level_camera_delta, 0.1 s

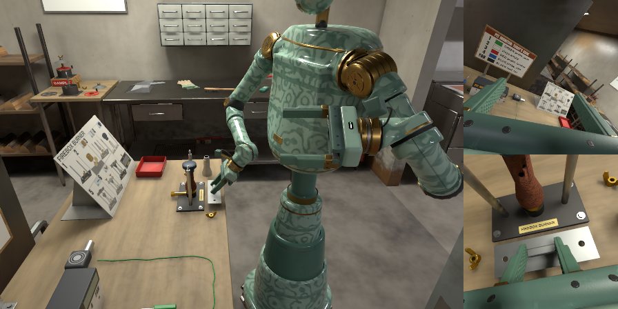R -71 713 1054, -64 77 -3, -7 -1 100, 44. L 106 229 514, -98 7 19, 15 -37 92, 110. Base. Camera 757, 0 47 88, 100 -1 0

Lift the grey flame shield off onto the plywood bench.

R500518501500500500490 L500500500 B500500500
